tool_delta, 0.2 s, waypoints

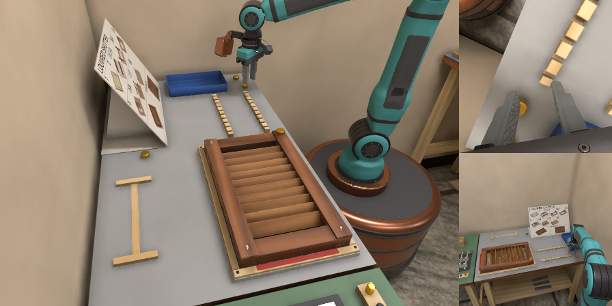R 82 541 1134, 0 100 -1, -60 -1 -80, 38. Camera 607, 1 62 78, 100 -2 0

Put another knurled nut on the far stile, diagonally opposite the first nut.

R467473505501499476500
